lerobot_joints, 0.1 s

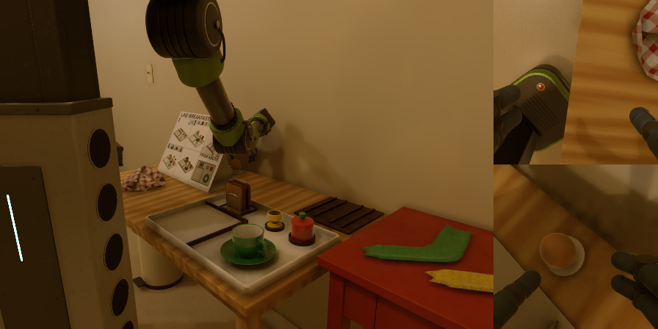R joints 11 38 58 54 -82 62, 792 -236 841, 54 15 -83, 9 -99 -11, 62, tips 0 -40 145, 12 39 147, -12 39 146. L joints 5 -1 134 27 -101 149, 443 199 897, -1 0 -100, 77 -64 -1, 96, tips 0 57 145, 12 -56 147, -12 -56 147. Torso joints 548. Base. Camera -615 -416 1201, 96 11 -27, 11 -99 -2
{"right_j1.pos": 11.2, "right_j2.pos": 38.1, "right_j3.pos": 58.4, "right_j4.pos": 54.3, "right_j5.pos": -81.8, "right_j6.pos": 61.7, "right_grip.pos": 49, "right_thumb_x.pos": 0.0, "right_thumb_y.pos": -39.7, "right_thumb_z.pos": 145.4, "right_index_x.pos": 11.5, "right_index_y.pos": 39.1, "right_index_z.pos": 146.8, "right_middle_x.pos": -11.5, "right_middle_y.pos": 38.7, "right_middle_z.pos": 146.4, "left_j1.pos": 4.5, "left_j2.pos": -0.7, "left_j3.pos": 134.1, "left_j4.pos": 27.3, "left_j5.pos": -101.3, "left_j6.pos": 149.1, "left_grip.pos": 76, "left_thumb_x.pos": 0.0, "left_thumb_y.pos": 57.1, "left_thumb_z.pos": 145.3, "left_index_x.pos": 11.5, "left_index_y.pos": -55.6, "left_index_z.pos": 146.5, "left_middle_x.pos": -11.5, "left_middle_y.pos": -55.6, "left_middle_z.pos": 146.7, "t1.pos": 547.6, "forward.pos": 0.0, "left.pos": 0.0, "turn_left.pos": 0.0}

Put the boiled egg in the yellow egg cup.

{"right_j1.pos": 8.5, "right_j2.pos": 43.0, "right_j3.pos": 49.3, "right_j4.pos": 54.5, "right_j5.pos": -77.0, "right_j6.pos": 59.6, "right_grip.pos": 49, "right_thumb_x.pos": 0.0, "right_thumb_y.pos": -39.9, "right_thumb_z.pos": 145.4, "right_index_x.pos": 11.5, "right_index_y.pos": 39.4, "right_index_z.pos": 146.8, "right_middle_x.pos": -11.5, "right_middle_y.pos": 38.6, "right_middle_z.pos": 146.4, "left_j1.pos": 4.5, "left_j2.pos": -0.7, "left_j3.pos": 134.1, "left_j4.pos": 27.4, "left_j5.pos": -101.4, "left_j6.pos": 149.1, "left_grip.pos": 76, "left_thumb_x.pos": 0.0, "left_thumb_y.pos": 57.7, "left_thumb_z.pos": 145.2, "left_index_x.pos": 11.5, "left_index_y.pos": -56.4, "left_index_z.pos": 146.4, "left_middle_x.pos": -11.5, "left_middle_y.pos": -55.9, "left_middle_z.pos": 146.7, "t1.pos": 547.6, "forward.pos": 0.0, "left.pos": 0.0, "turn_left.pos": 0.0}
